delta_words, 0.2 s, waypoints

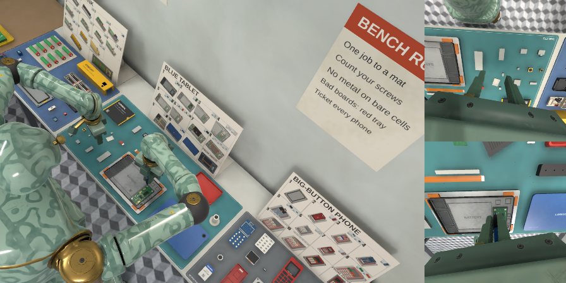R -61 1212 578, -9 99 -13, 85 0 -52, 11. L -278 1197 739, 0 100 0, -59 0 81, 43. Base. Camera 1282, 13 84 53, 99 -15 0

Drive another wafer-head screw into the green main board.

R right 2 down 1 near 3 cw 27 tipright 1 close 11 L right 0 B500500500
